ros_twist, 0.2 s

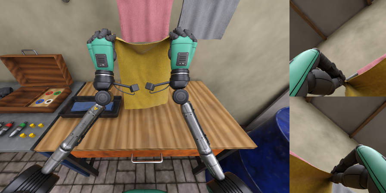R 551 -103 1244, 97 0 25, -25 0 97, 0, tips 16 43 126, 21 51 126, 8 49 127, -12 47 122, -28 49 109. L 548 119 1240, 97 -1 25, 25 0 -97, 0, tips 13 -45 124, 22 -48 125, 6 -50 127, -13 -47 122, -28 -49 110. Base. Head 0 34. Camera 140 0 1310, 75 0 -66, 0 -100 0

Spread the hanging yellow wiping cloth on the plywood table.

right_twist: {linear: {x: 0.116, y: 0.000, z: -0.014}, angular: {x: 0.00, y: 0.28, z: 0.00}}
right_gripper: {position: 0.000}
right_thumb: {thumb_x: 0.000, thumb_y: 0.000, thumb_z: 0.000}
right_index: {index_x: 0.000, index_y: 0.000, index_z: 0.000}
right_middle: {middle_x: 0.000, middle_y: 0.000, middle_z: 0.000}
right_ring: {ring_x: 0.000, ring_y: 0.000, ring_z: 0.000}
right_little: {little_x: 0.000, little_y: 0.000, little_z: 0.000}
left_twist: {linear: {x: 0.116, y: 0.004, z: -0.012}, angular: {x: 0.00, y: 0.29, z: 0.00}}
left_gripper: {position: 0.000}
left_thumb: {thumb_x: 0.000, thumb_y: 0.000, thumb_z: 0.000}
left_index: {index_x: 0.000, index_y: 0.000, index_z: 0.000}
left_middle: {middle_x: 0.000, middle_y: 0.000, middle_z: 0.000}
left_ring: {ring_x: 0.000, ring_y: 0.000, ring_z: 0.000}
left_little: {little_x: 0.000, little_y: 0.000, little_z: 0.000}
cmd_vel: {linear: {x: 0.000, y: 0.000}, angular: {z: 0.00}}
head: {pan: 0.00, tilt: 0.00}
